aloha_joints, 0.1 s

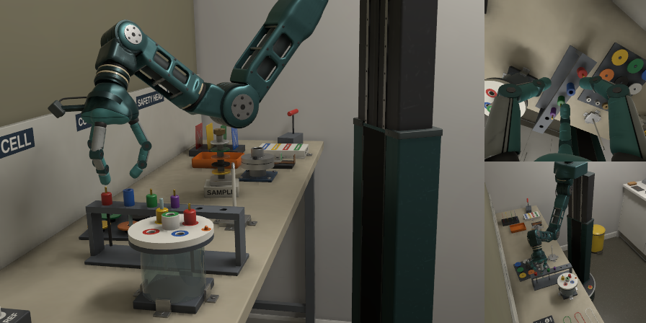R joints -15 34 96 28 -98 144, 545 180 179, 2 0 -100, -46 -89 -1, 54, tips 0 -35 152, 30 18 152, -30 18 152. Torso joints 760. Base. Camera 556 1211 423, -23 -95 -23, -97 25 -3
[-0.267, 0.589, 1.667, 0.493, -1.703, 2.517, 0.36, 0.000, -0.035, 0.152, 0.030, 0.018, 0.152, -0.030, 0.018, 0.152, 0.760, 0.000, 0.000, 0.000]

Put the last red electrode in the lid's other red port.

[-0.194, 0.611, 1.600, 0.543, -1.712, 2.439, 0.36, 0.000, -0.035, 0.152, 0.030, 0.017, 0.152, -0.030, 0.018, 0.152, 0.760, 0.000, 0.000, 0.000]
